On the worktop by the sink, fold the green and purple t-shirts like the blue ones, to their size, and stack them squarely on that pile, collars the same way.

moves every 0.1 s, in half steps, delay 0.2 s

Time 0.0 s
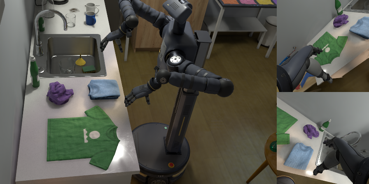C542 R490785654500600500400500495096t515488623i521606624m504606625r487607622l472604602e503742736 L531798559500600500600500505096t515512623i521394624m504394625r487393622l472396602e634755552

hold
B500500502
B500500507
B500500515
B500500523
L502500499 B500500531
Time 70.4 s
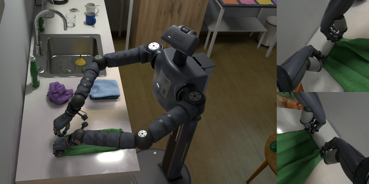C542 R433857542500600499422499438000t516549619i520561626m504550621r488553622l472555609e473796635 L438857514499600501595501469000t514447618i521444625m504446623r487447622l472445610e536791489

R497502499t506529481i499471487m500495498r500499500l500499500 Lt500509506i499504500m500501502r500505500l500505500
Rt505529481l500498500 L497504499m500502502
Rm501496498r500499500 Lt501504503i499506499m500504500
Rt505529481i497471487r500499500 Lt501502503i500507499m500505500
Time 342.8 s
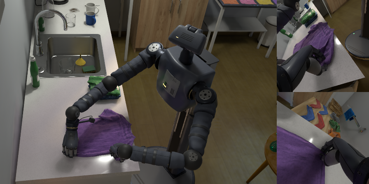C542 R452858515500600500504500400002t516543620i521559623m504561623r488561622l472563609e490810605 L514857510499600500526500404016t516467623i521436625m504435625r487437622l472435610e594803474

Ri500491498r500498499 L499504503i500506499r500503500
R499510507t501510496r500498499l500498500 L499506503l500502500
R499510507t501511496i499490497m500496499r500498500l500498500 Lt501492497i500507498m500502500r500503500l500503500
R497510508r500498500l500498500 L499506503t501491497i500508498m500503500
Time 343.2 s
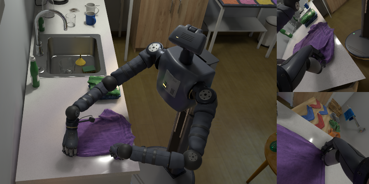C542 R452858515500600499504499400001t516543621i521559624m504559624r488558622l472559609e490811606 L514858511499600500526500404000t516455620i521441623m504441623r487440622l472438610e594803474

R497510508t501512496i500489497r500498500 Lr500502500l500502500
Rm500496499l500499500 L499506503t501490496m500503499r500502500l500502500
R496510506t501512495i500488496r500499500l500499500 Li499509497m500503499r500502500l500502500
Rt501513495i499488496m501495499r500498500l500498500 Lt501489496
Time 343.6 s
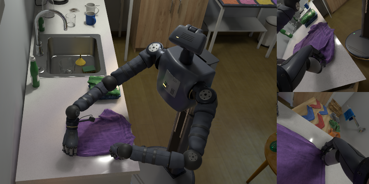C542 R452858516500600499504499400000t516543621i520559625m504558624r488555622l472557609e490811607 L514857511499600500526500404000t516456620i521442624m504443624r487443622l472441610e594803474

Lr500501500
Rt501514494m500495498 Lm500503499r500501500l500501500
R497510504i499487495m500495498r500499500l500499500 Lt501489495i500510497
Lr500501500
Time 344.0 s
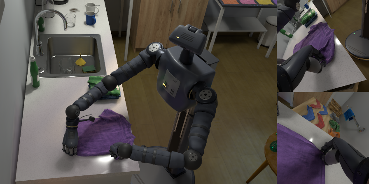C542 R452857516500600499504499400000t516542622i521558625m504557625r488553621l472555609e490811608 L514857511499600500526500404000t516455621i521442624m504444624r487445622l472443610e594803474

Lt501488495m500503499l501501500
Li499510496r500501500
Lm500504499
R497508504 L500502500502502499500i499511496
R497504504502502499500 L498494501
R497500504 L498484501504500500500r500501500l500501500
R499494503m500494498 L497474504504500500500t502487495
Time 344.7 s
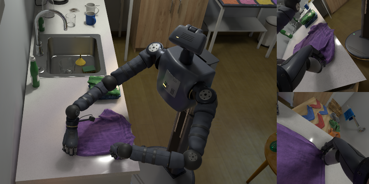C542 R452857516500600499504499400000t516542622i521558625m504557625r488552621l472554609e490811608 L514857511500600501525501403000t516456621i520442625m504445624r487446622l473444610e594803474

R501488502 L498466505504500500500
R500486500t501515494 L498462510
R498486501r500499500 L499464512i500512496l500501500
R499488503498500501500l500499500 L497466517m500504498r500501500
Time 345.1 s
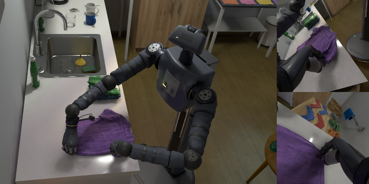C542 R452856517500600500503500400000t516542622i521558625m504556625r488552621l472554609e489811608 L513851512500600504526504403000t516455621i520442625m504445624r487447622l473445610e593802474

R500488504496500500500i499486495 L495466522497500499500t501487494
R499490507493500499500 L495466527493500499500i499513495m501505498
R498490510491500500500 L495470531490500498500
R499494512488500499500t501516493 L492474535489500496500e477478502
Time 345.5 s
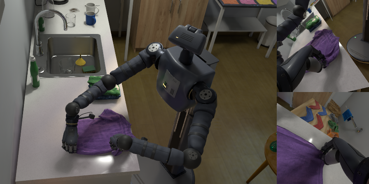C542 R452853517500600498503498400000t516542622i521558625m504556625r488551621l472553609e488811609 L513844516500600502526502403000t516455621i521442625m504445624r487448622l473446610e592799474

R500494509488500499500 L492478535489500496500t501486494e471478505
R498496510488500499500 L492482535489500496500e472484507
R498496510488500499500m501494497 L493486537489500496500e469486509
R499496512488500499500 L492486539488500497500
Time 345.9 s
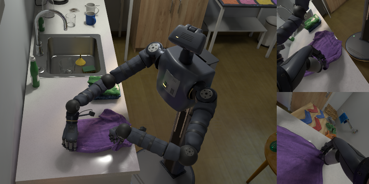C542 R451852519500599490503490401000t516542622i521558626m504556625r488551621l472553609e488814614 L511838523502600494526494404000t516455622i521442625m505445624r487448622l473446610e587795474

R500498513488500499500 L492488542486500498500
R498496514487500500500 L492492544485502496500
R498500514487500500500 L492496542487502495500
R499500512487500500500 L492500542487500495500
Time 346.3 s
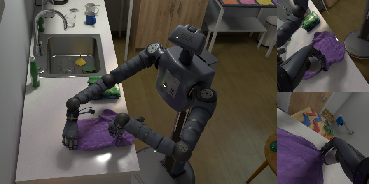C542 R451851521501598481503481402000t516543622i521558626m505556625r488551621l472553609e488818620 L510836531504599484525484405000t516455622i521442625m505445624r487448622l473446610e580792476

R498502510488500499500 L492506539488500497500
R498502510488500499500 L494512538488500497500
R499502512487500500500 L492516539486500498500
R499504512487500500500 L492520539485500496500
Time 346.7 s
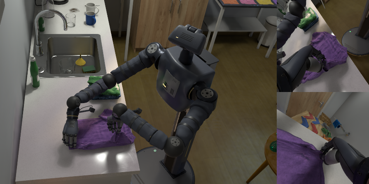C542 R451851523501596472503472404000t516543622i521558626m505556625r488551621l472553609e489822625 L508836540507596475524474407000t516455622i521442625m505445624r487448622l473446610e571790481

R497504512487500500500 L494522538488500497500
R498504510488500499500 L493522537488500497500
R500502509488500499500 L493524532488500497500e468496529
R500504509489500501500 L494526529488500497500e468498531
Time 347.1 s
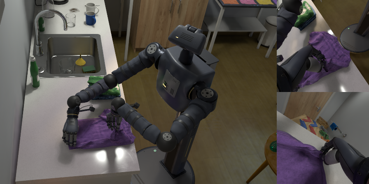C542 R450852526501593463503463407000t516543622i521558626m505556625r488551621l472553609e491826629 L507841547509593465523464410000t516455622i521442625m505445624r487448622l473446610e563789487

R498504510489500501500 L494528529489500496500e469502533
R498504510490500498500 L494528529490500498500
R499504507490500498500 L496528524490500498500
R501504506493500499500 L498524519492500497500
